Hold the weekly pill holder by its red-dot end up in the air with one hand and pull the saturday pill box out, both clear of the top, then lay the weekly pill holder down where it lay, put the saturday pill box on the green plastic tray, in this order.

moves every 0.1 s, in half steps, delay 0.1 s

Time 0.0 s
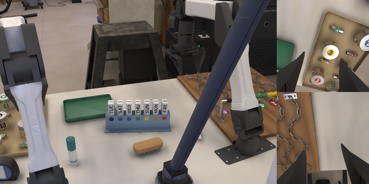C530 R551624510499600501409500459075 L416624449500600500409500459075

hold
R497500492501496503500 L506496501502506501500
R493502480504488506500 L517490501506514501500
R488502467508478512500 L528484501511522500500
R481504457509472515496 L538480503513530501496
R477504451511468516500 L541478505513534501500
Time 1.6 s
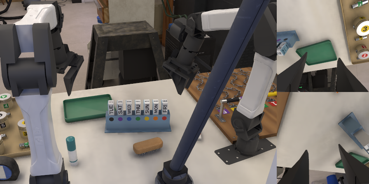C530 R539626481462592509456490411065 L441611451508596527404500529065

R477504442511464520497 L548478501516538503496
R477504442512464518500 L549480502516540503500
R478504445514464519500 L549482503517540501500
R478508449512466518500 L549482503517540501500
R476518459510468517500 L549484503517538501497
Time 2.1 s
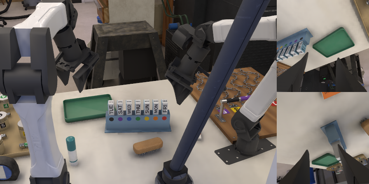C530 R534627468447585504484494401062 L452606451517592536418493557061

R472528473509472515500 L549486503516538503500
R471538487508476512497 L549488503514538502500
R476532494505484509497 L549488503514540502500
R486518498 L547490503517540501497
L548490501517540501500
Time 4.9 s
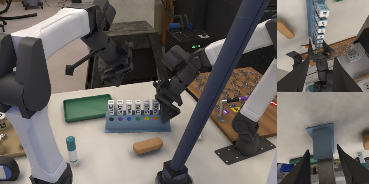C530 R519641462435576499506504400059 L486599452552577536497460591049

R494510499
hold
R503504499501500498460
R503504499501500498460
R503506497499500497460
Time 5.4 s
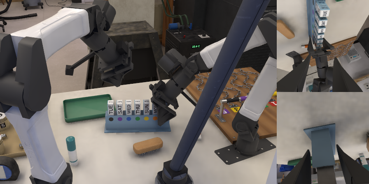C530 R516643462434575500506505400046 L486599452552577536497460591049

R504506500499500497490
R504506500499500497490
R505506498499500497490
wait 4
R500492500500500500500
R496476500502500501500 L501500503500498500500
R492456503507500505500
R484440506513498510500 L499500502501498498500
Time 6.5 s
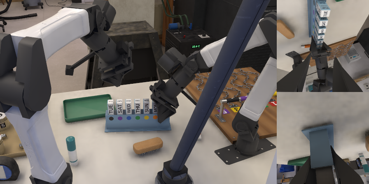C530 R517642461435576500506505400031 L486599453552578536496460591049

R482434507523500512500 L500500500499498497500
R483436508530500511500
R487438510535502511500
R487436510535502511500 L501500503501498498500
R487440510533502510500
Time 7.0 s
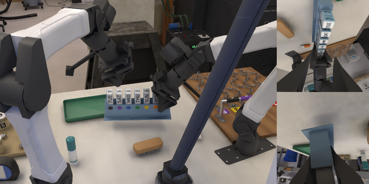C530 R517630462433573515505524403031 L486599453552577537495460592049

R487444510528500510500 L502498501
R486452507524500510500
R485458504519500511500
R485470504
hold
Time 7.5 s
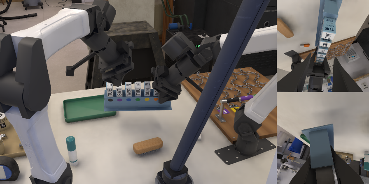C530 R517622463433568528504542409031 L486599453552577537494460591049

hold
L502512505498498499500
L505528513497498497500
L505540519
L504544521
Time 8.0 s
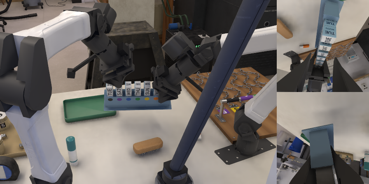C530 R517621463433568529504542409031 L487602454553577537493461592049

L501540518
L501532513
L501520509
hold
L502502501500500500500
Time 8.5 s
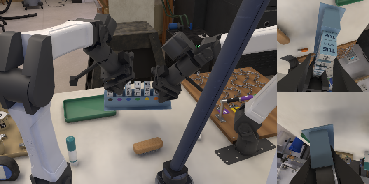C530 R517621463433568529504542409031 L487610458553576537493461592049

L500502500500500500460
L500502500500500500460
L500500500500500500467
L500500500
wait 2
R499496506504502502500 L501488498
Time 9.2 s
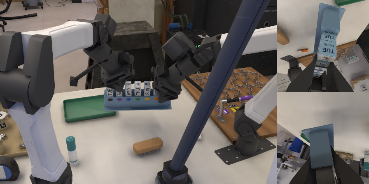C530 R517621463433568529504542409031 L487610458553576537493461592024

R515510506502504494500 L502476496501498503500
R526520505503506488500 L502468496503498503500
R535528504503506482500 L502466496
R541530507502508479500 L503466499506500501500
R543530507502508479500 L504466502
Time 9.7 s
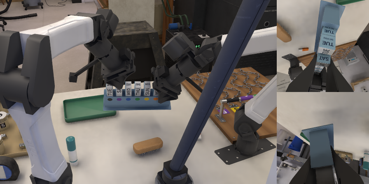C530 R517622463433568529504542410031 L487606456551578536493462592024

L504466502
R540526508502506479500 L502468501
hold
L499486508507498503500
hold
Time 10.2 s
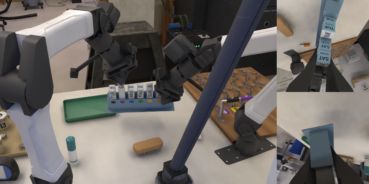C530 R520624464436571530504543410031 L488601454553577536493462592024

hold
R511506500501502494500 L491482505506498502500
R500500500501500498500 L490468498
R488488502500498504500 L490458489504498502500
R475476502502496512500 L490454483
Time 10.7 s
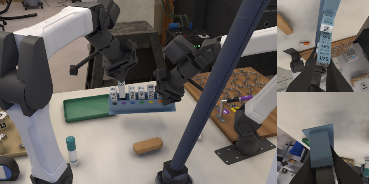C530 R520625464438572531504543410031 L488597453553577537492461592024

R468468499502496516500 L492454479500500500500
R469468502503498519500 L491460481
R475474502 L496472485
R481480503
hold
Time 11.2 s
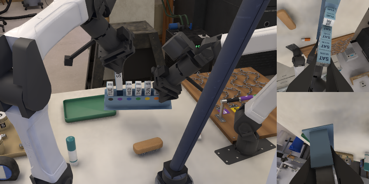C530 R517621463433568529504543410031 L487589449553576537492461592024

L500498500500500500500
hold
R486486503501500509500
R484494502494500508500
R485504500488500508500
R486516498482498507500
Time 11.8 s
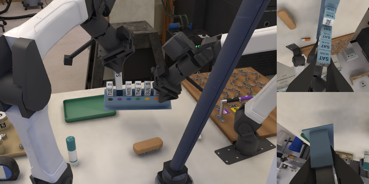C530 R517622463433568528504542409031 L487589449553577537492461592024

R486524498475498507500 L498500504
R484532497472498505500 L490506513496496498500
R484536497467498505500 L481512524494492498500
R486538498467498505500 L470518539490488498500
R486538498472498505500 L463524551488484497500
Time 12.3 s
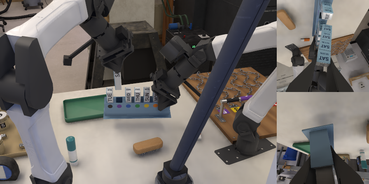C530 R516630462433574512506521402031 L485590451552577537490463592024

R489542500481498505500 L452530566485480494500
R491544501488498503500 L442536575483476493500
R491540501 L435538581481474494500
R490530502498500504525 L432536582479472493500
R492514503 L432536582479472493500
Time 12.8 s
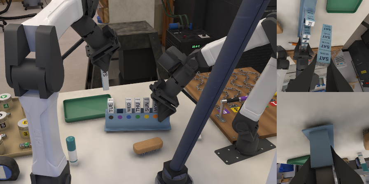C530 R517642461435576499507504400031 L474597466549579536473475593024

R498506504 L435538581479472493500
L439552576479472493500
L447566567480474491500
L458572552482476492500
L469568537485480496500
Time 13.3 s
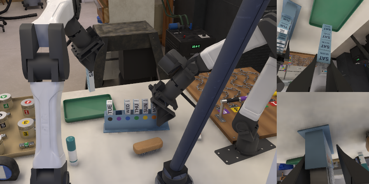C530 R516643461432574499507505400056 L459608484546583533452492587024

L477558527488484497500
L482548521491486496500
L491530511
hold
hold
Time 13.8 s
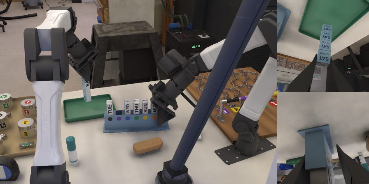C530 R516643461432574499507505400056 L454620490544584531441501581024

L499502502
hold
R509502499 L501502503
R522488501 L501508503
R535470500 L499518502
R548450501 L502530501
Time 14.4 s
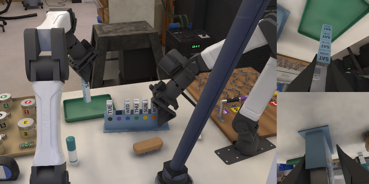C530 R517643461433574499507505400056 L453621490544584531441501581024

R554434501 L503534499500500500500
R556426500 L502534501
R553424499 L502532501
R545430497 L500526500
R536442498 L500518500500500500528
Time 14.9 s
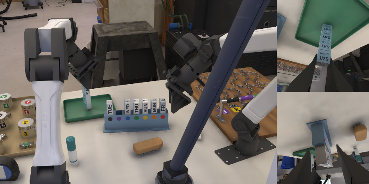C530 R529628462433574499506505400056 L454629490544584531441502581024

R522464499
L500508500
hold
hold
hold
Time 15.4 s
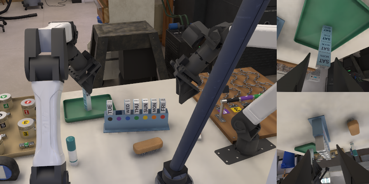C530 R533621461433575499506505400056 L454631490544584531441502581052

L499484502
L498466499
L493450495
L485442489
L477434483
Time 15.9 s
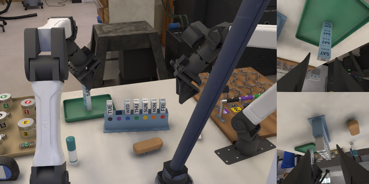C530 R533621461433575499506505400056 L453626490544584531441501581052

L470432478
L471438477
L475448478
L484468487
hold
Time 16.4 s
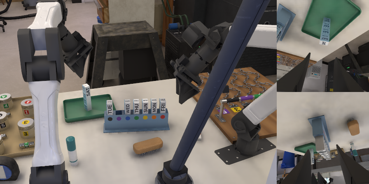C530 R533621461433575499506505400056 L447611486544584531441501581052

hold
hold
hold
hold
hold
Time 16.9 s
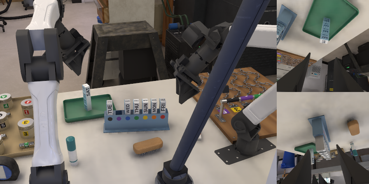C530 R533621461433575499506505400056 L446609485544584531441501581052

hold
hold
hold
hold
hold
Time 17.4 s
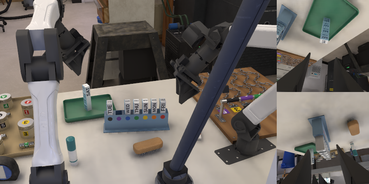C530 R533621461433575499506505400056 L446609485544584531441501581052

done
